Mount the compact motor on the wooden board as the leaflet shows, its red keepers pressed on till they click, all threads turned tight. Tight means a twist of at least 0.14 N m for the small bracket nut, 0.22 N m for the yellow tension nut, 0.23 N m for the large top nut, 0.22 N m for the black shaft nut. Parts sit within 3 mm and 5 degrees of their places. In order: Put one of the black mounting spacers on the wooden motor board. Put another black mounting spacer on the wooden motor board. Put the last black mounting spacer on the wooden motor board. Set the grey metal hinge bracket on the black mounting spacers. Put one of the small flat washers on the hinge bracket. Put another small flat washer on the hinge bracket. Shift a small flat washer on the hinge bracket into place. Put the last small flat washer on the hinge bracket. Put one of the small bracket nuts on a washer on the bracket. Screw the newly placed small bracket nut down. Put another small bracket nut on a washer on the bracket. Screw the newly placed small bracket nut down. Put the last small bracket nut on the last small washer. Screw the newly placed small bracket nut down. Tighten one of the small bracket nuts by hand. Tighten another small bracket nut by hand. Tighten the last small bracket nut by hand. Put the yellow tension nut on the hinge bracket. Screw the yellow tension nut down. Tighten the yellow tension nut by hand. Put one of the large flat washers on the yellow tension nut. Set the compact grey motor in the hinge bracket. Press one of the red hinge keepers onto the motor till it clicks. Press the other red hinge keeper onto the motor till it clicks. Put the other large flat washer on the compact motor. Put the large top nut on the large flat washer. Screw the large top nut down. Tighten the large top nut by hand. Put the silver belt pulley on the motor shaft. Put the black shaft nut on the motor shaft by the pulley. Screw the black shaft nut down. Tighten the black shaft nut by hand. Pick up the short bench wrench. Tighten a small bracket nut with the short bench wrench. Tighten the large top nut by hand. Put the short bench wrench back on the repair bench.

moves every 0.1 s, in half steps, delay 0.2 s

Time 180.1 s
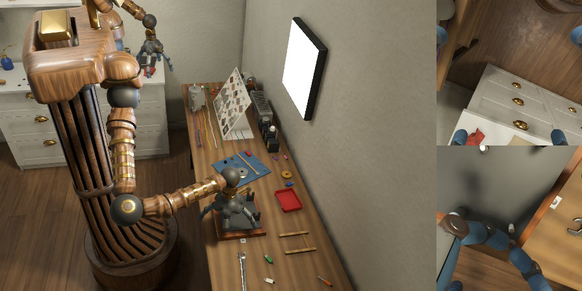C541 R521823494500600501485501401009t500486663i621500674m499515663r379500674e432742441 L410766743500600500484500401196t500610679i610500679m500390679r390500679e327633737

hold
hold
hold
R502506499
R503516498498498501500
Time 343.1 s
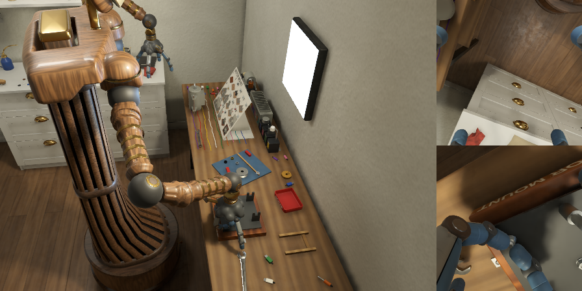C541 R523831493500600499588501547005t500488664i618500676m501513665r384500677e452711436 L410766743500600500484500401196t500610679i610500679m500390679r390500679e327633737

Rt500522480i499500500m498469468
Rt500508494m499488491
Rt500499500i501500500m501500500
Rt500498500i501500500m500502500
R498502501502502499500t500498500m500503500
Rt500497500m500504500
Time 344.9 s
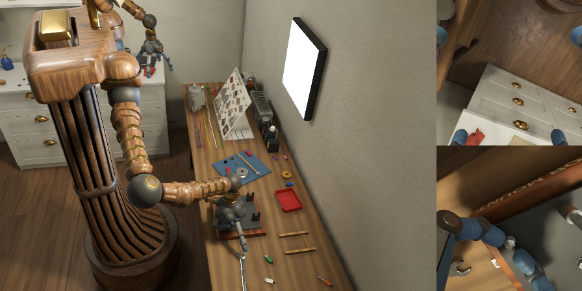C541 R523831494500600500589500546022t500479663i645500658m500521663r355500658e451712436 L410766743500600500484500401196t500610679i610500679m500390679r390500679e327633736

R498498501500478500500
R498498501500472500500
R498498501500468500500
R497498499500464500500e515480502
R499498498500462500500
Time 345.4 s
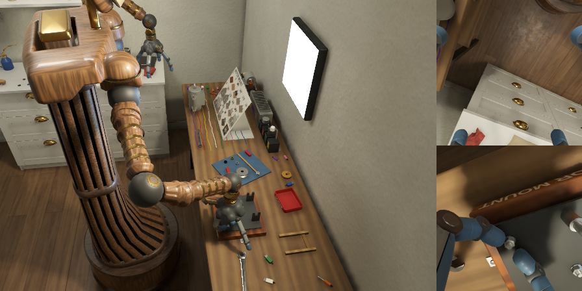C541 R523831494500600500579500562022t500479663i646500658m500521663r354500658e453709436 L410766743500600500484500401196t500610679i610500679m500390679r390500679e327633736

R499498498500462500500
R497498499500462500500
R497498499500464500500
R498500501500464500500e516480504
R498500501499462498500
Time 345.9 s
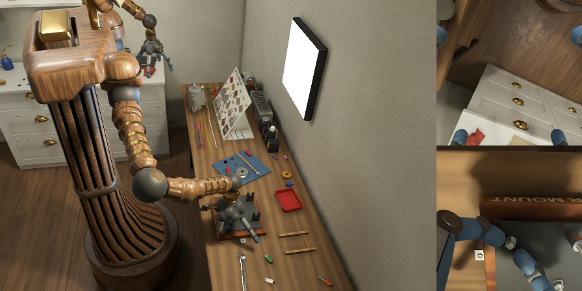C541 R523831494500600500551500586022t500479663i646500658m500521663r354500658e456704437 L410766743500600500484500401196t500610679i610500679m500390679r390500679e327633736

R497498499499462498500
R498498501500464500500
R497498499500468500500
R499498498500470500500
R499498498500478500500
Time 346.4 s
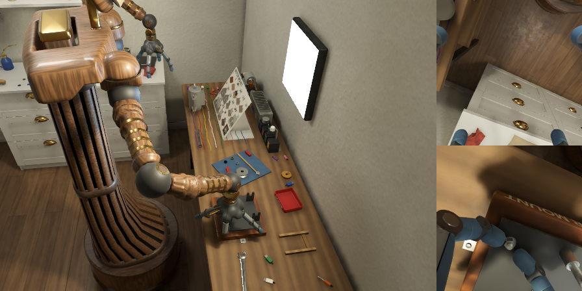C541 R523831494500600500518500598022t500479663i646500658m500521663r354500658e460700437 L410766743500600500484500401196t500610679i610500679m500390679r390500679e327633737

R497498499500486500500
hold
R498498501500498500500
Rt500503500m500497500
Rt500505500m500495500
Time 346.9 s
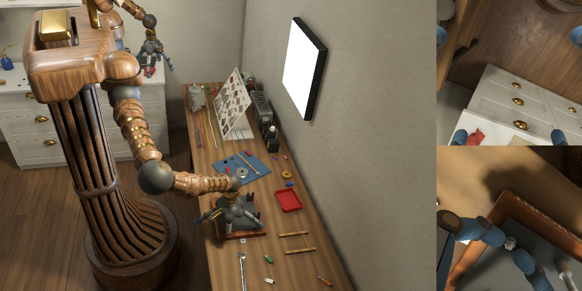C541 R523831494500600500503500600022t500479663i646500658m500521663r354500658e461698438 L410766743500600500484500401196t500610679i610500679m500390679r390500679e327633737

Rt500505500m500495500
Rt500505500m500495500
Rt500505500m500495500
Rt500505500m500495500
Rt500505500m500494500
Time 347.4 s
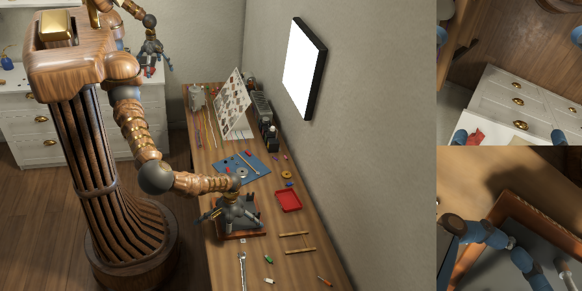C541 R523831494500600500503500600009t500486663i646500658m500515663r354500658e461698438 L410766743500600500484500401196t500610679i610500679m500390679r390500679e327633737

Rt500505496i499500501m500492494r501500501
Rt500515486i494500505m500477479r506500505
Rt500523475i493500506m500466462r508500506
Rt500526473i492500506m500463458r508500506
Rt500527473i492500506m500462457r508500506
